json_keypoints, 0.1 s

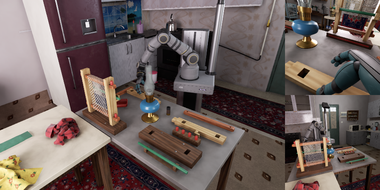R 245 -312 869, 24 52 -82, 92 -40 1, 68, tips 13 -1 105, 18 80 105, 3 80 105. Base. Camera 1480 127 1532, -83 -30 -47, -32 95 -4
{"arm": {"points": [216.6, -374.4, 966.9, 204.7, -293.8, 868.4, 285.2, -329.2, 869.0], "thumb": [12.7, -0.7, 104.8], "index": [17.7, 79.5, 105.5], "middle": [3.5, 80.1, 105.2]}, "base": [0.0, 0.0, 0.000]}

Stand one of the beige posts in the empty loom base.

{"arm": {"points": [216.5, -375.2, 953.8, 204.9, -294.8, 855.3, 284.8, -329.9, 855.9], "thumb": [12.8, -0.9, 104.4], "index": [17.7, 79.1, 104.9], "middle": [3.4, 79.4, 105.2]}}
